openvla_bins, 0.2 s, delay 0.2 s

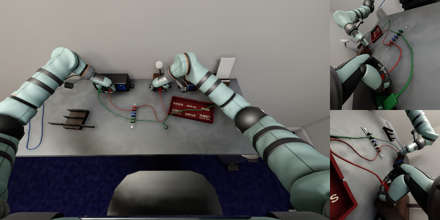R -27 -91 615, -2 34 94, -100 3 -3, 3, tips 16 26 90, 16 46 91, 6 38 52. L -262 -81 610, 0 50 86, -100 -3 2, 0, tips 17 -32 90, 16 -43 92, 5 -36 57. Base. Head 0 50. Camera 514, 0 -51 -86

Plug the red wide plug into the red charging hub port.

128 127 129 128 128 128 0 128 128 128 128 128 128 128 128 128 128 128 128 128 128 128 0 127 133 131 127 124 131 128 128 128 128 128 128 128 128
